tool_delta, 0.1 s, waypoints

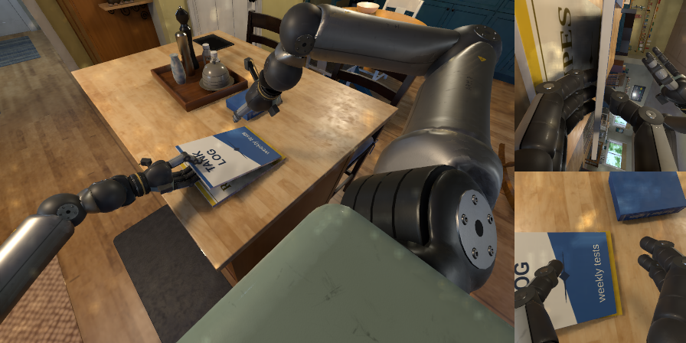R -15 376 549, -29 78 56, 80 -13 59, 95, tips 0 -57 145, 23 55 147, 0 55 147, -23 88 138. L -177 467 407, 73 25 63, 19 -97 16, 2, tips 0 10 143, 23 -10 146, 0 -10 146, -23 -10 146. Camera 540, 0 78 63, 100 0 0

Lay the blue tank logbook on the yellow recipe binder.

R478480528500500500501t500500500i500500500m500500500r500485509 L500483505525500500498t500472481i500513494m500512495r500514494
